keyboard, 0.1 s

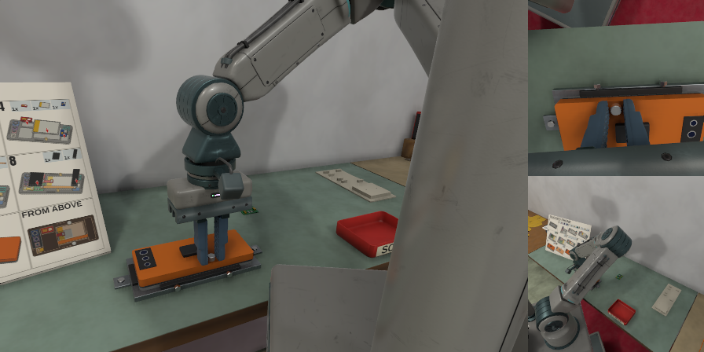R -66 286 432, 0 100 1, -87 1 -50, 16. Base. Camera 325, 2 34 94, 100 -5 0

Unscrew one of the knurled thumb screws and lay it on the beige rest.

> r2 e11
